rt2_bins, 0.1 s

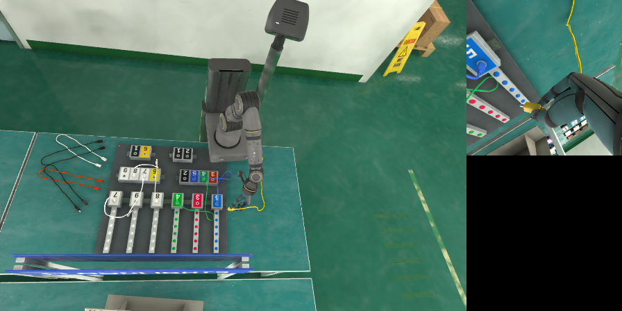R 469 -28 161, 38 -80 -46, 35 58 -73, 3, tips 14 28 104, 13 49 106, 5 38 52. Base. Camera 795 -262 1366, -44 20 -88, 14 98 15

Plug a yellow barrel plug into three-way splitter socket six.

0 127 126 128 133 119 117 254 127 128 128 129 127 127 128 128 128 128 128 128
